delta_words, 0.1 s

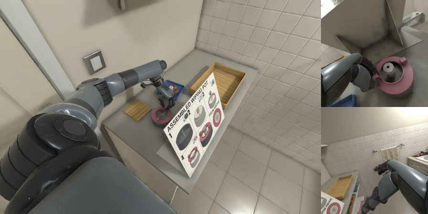R 499 316 86, -24 61 76, 89 -18 42, 96, tips 17 -13 122, 29 106 123, 6 107 125, -18 107 121. L 30 629 545, -3 99 -12, -89 3 46, 11, tips 16 -33 123, 25 -61 124, 6 -60 124, -14 -43 56. Base. Head 38 49. Camera 695, 0 76 65, 100 0 0

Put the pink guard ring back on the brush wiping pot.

R right 0 L left 1 up 9 away 1 open 3t500501500i500497500m500497500r500500500 B500500500
